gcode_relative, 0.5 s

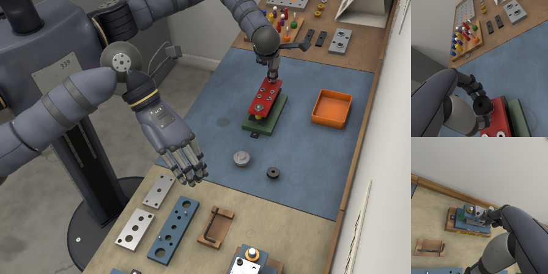R 573 37 312, 0 0 -100, 100 0 0, 96, tips 15 -12 123, 21 106 124, 4 106 125, -13 107 122, -28 104 102. L 392 535 116, 1 0 -100, 60 -80 1, 30, tips 16 -24 124, 24 -70 125, 6 -69 125, -10 -43 56, -22 -42 51. Camera 1002 -218 915, -54 40 -74, 68 73 -10

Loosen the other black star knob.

T1 G91 G1 X0.0 Y-0.1 Z0.0
T2 G91 G1 X0.4 Y0.6 Z1.0 A0.2 B0.1 C30.3 S32.6
T2 M100 (thumb) -1.6 18.4 4.1
T2 M100 (index) 1.5 -10.0 1.9
T2 M100 (middle) 0.3 -9.5 2.8
